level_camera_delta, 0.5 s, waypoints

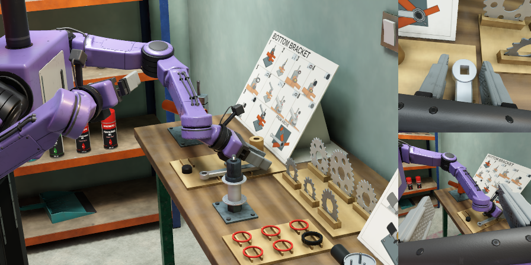R -196 430 1305, 26 7 96, 93 -29 -23, 94. L 138 749 1591, 81 56 16, 20 0 -98, 46. Camera 1645, -1 38 92, 100 4 0

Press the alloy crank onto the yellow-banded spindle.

R500500500 L499495501500502500454
